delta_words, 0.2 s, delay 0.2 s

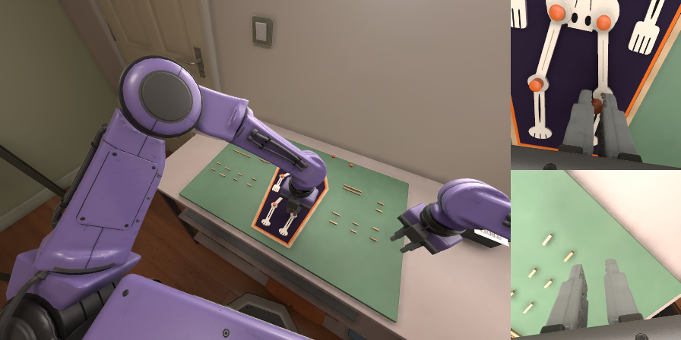R 391 511 173, -1 100 0, 38 0 -92, 22. L 122 557 295, -1 100 0, 87 1 -50, 12. Base. Head 16 50. Camera 1410, 0 77 64, 100 0 0

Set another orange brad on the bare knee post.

R left 1 L right 8 down 6 near 2 tipaway 0 close 12 B500500500
